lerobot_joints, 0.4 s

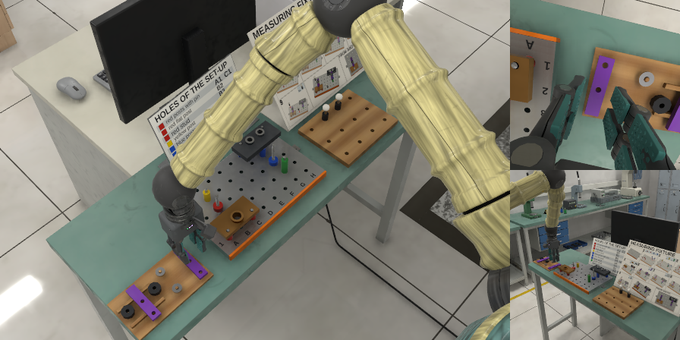R joints 119 33 28 105 -70 -43 -106, 717 -255 77, -1 0 -100, 41 91 0, 35. Torso joints 767. Camera 274 266 1212, 28 -54 -79, -91 -42 -3
{"j1.pos": 119.1, "j2.pos": 32.7, "j3.pos": 27.6, "j4.pos": 105.0, "j5.pos": -70.1, "j6.pos": -42.7, "j7.pos": -106.1, "grip.pos": 31, "t1.pos": 766.8}

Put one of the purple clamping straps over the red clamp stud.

{"j1.pos": 116.6, "j2.pos": 31.4, "j3.pos": 27.6, "j4.pos": 104.1, "j5.pos": -71.2, "j6.pos": -40.4, "j7.pos": -106.9, "grip.pos": 31, "t1.pos": 766.8}
